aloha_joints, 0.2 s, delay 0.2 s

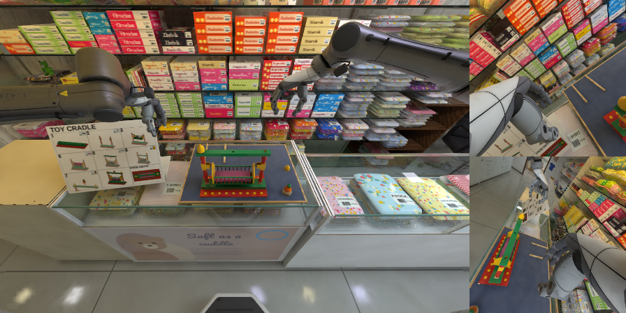R joints 88 68 -66 100 116 -62 -18, 660 -182 1218, 0 2 -100, 36 93 2, 46, tips 14 20 134, 26 82 135, 7 82 135, -11 44 71. L joints 86 82 -76 129 67 -70 74, 614 272 1180, 0 0 -100, -100 -1 0, 49, tips 13 -18 134, 25 -84 135, 7 -84 136, -11 -43 71. Torso joints 781. Base. Head 0 43. Camera 139 0 1485, 73 0 -68, 0 -100 0
[1.495, 1.425, -1.325, 2.253, 1.163, -1.227, 1.286, 0.48, 0.013, -0.018, 0.134, 0.025, -0.084, 0.135, 0.007, -0.084, 0.136, -0.011, -0.043, 0.071, 1.542, 1.184, -1.154, 1.744, 2.018, -1.088, -0.312, 0.44, 0.014, 0.020, 0.134, 0.026, 0.082, 0.135, 0.007, 0.082, 0.135, -0.011, 0.044, 0.071, 0.781, 0.000, 0.000, 0.000, 0.000, 0.749]

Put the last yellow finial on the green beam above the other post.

[1.496, 1.425, -1.325, 2.253, 1.164, -1.228, 1.286, 0.48, 0.013, -0.018, 0.134, 0.025, -0.083, 0.135, 0.007, -0.083, 0.136, -0.011, -0.043, 0.071, 1.419, 1.205, -1.192, 1.729, 1.990, -1.013, -0.437, 0.45, 0.014, 0.020, 0.134, 0.026, 0.082, 0.135, 0.007, 0.082, 0.135, -0.011, 0.044, 0.071, 0.780, 0.000, 0.000, 0.000, 0.003, 0.749]
